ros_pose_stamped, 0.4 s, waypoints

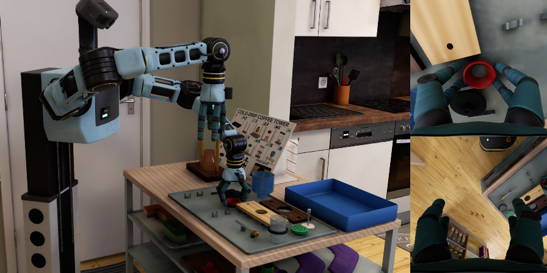R 524 -232 1213, 0 0 -100, 0 100 0, 112, tips 19 -66 131, 19 66 131, -19 66 131, -19 -66 131. L 527 213 848, 0 0 -100, -89 -45 0, 57, tips 19 36 131, 19 -37 131, -19 -36 131, -19 36 131. Base. Camera 775 -1520 1509, -20 95 -23, 98 21 3
right_pose: {position: {x: 0.5244, y: -0.2321, z: 1.2135}, orientation: {x: 0.000, y: -1.000, z: 0.000, w: 0.001}}
right_gripper: {position: 0.1117}
right_thumb: {thumb_x: 0.0186, thumb_y: -0.0659, thumb_z: 0.1312}
right_index: {index_x: 0.0186, index_y: 0.0657, index_z: 0.1312}
right_middle: {middle_x: -0.0186, middle_y: 0.0657, middle_z: 0.1312}
right_ring: {ring_x: -0.0186, ring_y: -0.0657, ring_z: 0.1312}
left_pose: {position: {x: 0.5270, y: 0.2133, z: 0.8476}, orientation: {x: -0.852, y: 0.523, z: -0.002, w: 0.001}}
left_gripper: {position: 0.0568}
left_thumb: {thumb_x: 0.0189, thumb_y: 0.0363, thumb_z: 0.1306}
left_index: {index_x: 0.0186, index_y: -0.0366, index_z: 0.1308}
left_middle: {middle_x: -0.0186, middle_y: -0.0364, middle_z: 0.1310}
left_ring: {ring_x: -0.0186, ring_y: 0.0365, ring_z: 0.1311}
base: {forward: 0.0000, left: 0.0000, turn_left: 0.000}

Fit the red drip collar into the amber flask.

right_pose: {position: {x: 0.5245, y: -0.2320, z: 1.2134}, orientation: {x: 0.000, y: -1.000, z: 0.000, w: 0.000}}
left_pose: {position: {x: 0.5271, y: 0.2132, z: 0.8473}, orientation: {x: -0.852, y: 0.523, z: -0.003, w: 0.001}}
left_gripper: {position: 0.0463}
left_thumb: {thumb_x: 0.0189, thumb_y: 0.0314, thumb_z: 0.1306}
left_index: {index_x: 0.0186, index_y: -0.0316, index_z: 0.1308}
left_middle: {middle_x: -0.0186, middle_y: -0.0314, middle_z: 0.1310}
left_ring: {ring_x: -0.0186, ring_y: 0.0315, ring_z: 0.1311}
